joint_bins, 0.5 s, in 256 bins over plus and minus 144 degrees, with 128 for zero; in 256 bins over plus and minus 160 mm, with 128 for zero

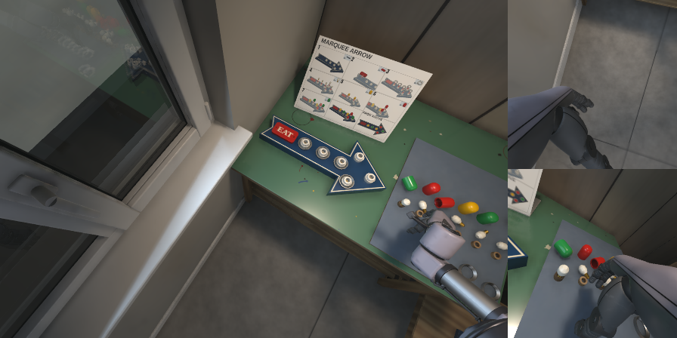R joints -45 43 95 -9 -52 110, 181 -596 890, 0 -1 -100, 29 -96 1, 67, tips 15 5 124, 24 88 126, 5 88 126, -11 40 66, -27 38 59. L joints -34 0 51 6 -32 0, -168 256 660, -79 -9 -61, -61 -3 79, 96, tips 15 12 123, 26 -105 124, 5 -106 125, -16 -106 122, -40 -102 103. Torso joints 646. Base. Camera 214 -15 1733, 35 -10 -93, -27 -96 0

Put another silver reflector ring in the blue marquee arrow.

118 134 120 128 137 146 180 128 128 128 128 128 128 128 128 128 128 128 128 128 128 128 128 128 128 128 128 128 255 128 128 128 128 128 128 128 128 128 128 128 128 128 128 128 128 128 128 128
